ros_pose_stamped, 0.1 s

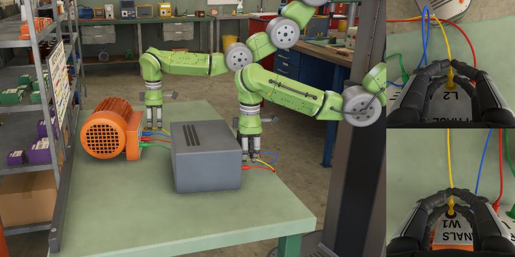R 561 -462 55, 1 -1 -100, 41 91 0, 0, tips 18 -2 146, 18 8 147, -18 12 145, -18 -10 145. L 410 -72 53, 0 0 -100, 39 92 0, 0, tips 18 7 147, 18 -8 147, -18 -11 145, -18 12 146. Base. Camera 1027 744 558, -43 -82 -37, -88 47 -1
right_pose: {position: {x: 0.5614, y: -0.4625, z: 0.0549}, orientation: {x: 0.207, y: 0.978, z: -0.002, w: 0.006}}
right_gripper: {position: 0.0000}
right_thumb: {thumb_x: 0.0184, thumb_y: -0.0019, thumb_z: 0.1464}
right_index: {index_x: 0.0184, index_y: 0.0083, index_z: 0.1467}
right_middle: {middle_x: -0.0184, middle_y: 0.0117, middle_z: 0.1455}
right_ring: {ring_x: -0.0184, ring_y: -0.0098, ring_z: 0.1454}
left_pose: {position: {x: 0.4102, y: -0.0720, z: 0.0532}, orientation: {x: -0.201, y: -0.980, z: 0.002, w: 0.001}}
left_gripper: {position: 0.0000}
left_thumb: {thumb_x: 0.0184, thumb_y: 0.0067, thumb_z: 0.1466}
left_index: {index_x: 0.0184, index_y: -0.0080, index_z: 0.1469}
left_middle: {middle_x: -0.0184, middle_y: -0.0106, middle_z: 0.1454}
left_ring: {ring_x: -0.0184, ring_y: 0.0116, ring_z: 0.1457}
base: {forward: 0.0000, left: 0.0000, turn_left: 0.000}

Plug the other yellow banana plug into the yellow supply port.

right_pose: {position: {x: 0.5706, y: -0.4672, z: 0.0576}, orientation: {x: 0.206, y: 0.978, z: -0.004, w: 0.009}}
right_gripper: {position: 0.0003}
right_thumb: {thumb_x: 0.0181, thumb_y: 0.0271, thumb_z: 0.1257}
right_index: {index_x: 0.0184, index_y: -0.0335, index_z: 0.1159}
right_middle: {middle_x: -0.0184, middle_y: -0.0268, middle_z: 0.1197}
right_ring: {ring_x: -0.0184, ring_y: 0.0275, ring_z: 0.1187}
left_pose: {position: {x: 0.4198, y: -0.0757, z: 0.0547}, orientation: {x: -0.202, y: -0.979, z: 0.002, w: -0.001}}
left_thumb: {thumb_x: 0.0185, thumb_y: -0.0228, thumb_z: 0.1269}
left_index: {index_x: 0.0184, index_y: 0.0345, index_z: 0.1151}
left_middle: {middle_x: -0.0184, middle_y: 0.0275, middle_z: 0.1188}
left_ring: {ring_x: -0.0184, ring_y: -0.0278, ring_z: 0.1190}
base: {forward: -0.0002, left: 0.0001, turn_left: 0.000}
